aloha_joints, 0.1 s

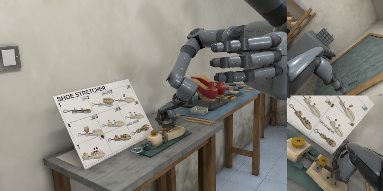R joints 62 83 -89 129 -145 79 -62, 420 -281 51, 2 -4 -100, 74 -67 4, 4, tips 17 31 107, 25 59 109, 6 45 64, -14 43 56. L joints 131 20 108 144 -45 -112 -36, 374 424 430, 88 -48 -5, -48 -88 1, 96, tips 17 13 122, 29 -106 123, 6 -107 125, -18 -107 121. Torso joints 694. Base. Camera 532 894 465, -1 -98 -22, -100 3 -6
[2.292, 0.352, 1.887, 2.509, -0.788, -1.952, -0.624, 1.00, 0.017, 0.013, 0.122, 0.029, -0.106, 0.123, 0.006, -0.107, 0.125, -0.018, -0.107, 0.121, 1.087, 1.442, -1.557, 2.254, -2.534, 1.380, -1.076, 0.05, 0.017, 0.031, 0.107, 0.025, 0.059, 0.109, 0.006, 0.045, 0.064, -0.014, 0.043, 0.056, 0.694, 0.000, 0.000, 0.000]

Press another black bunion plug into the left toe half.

[2.294, 0.347, 1.889, 2.510, -0.786, -1.946, -0.622, 1.00, 0.017, 0.013, 0.122, 0.029, -0.106, 0.124, 0.006, -0.107, 0.125, -0.018, -0.107, 0.121, 1.080, 1.430, -1.561, 2.242, -2.541, 1.376, -1.072, 0.00, 0.019, 0.039, 0.105, 0.024, 0.050, 0.104, 0.006, 0.044, 0.065, -0.014, 0.043, 0.057, 0.693, 0.000, 0.000, 0.000]
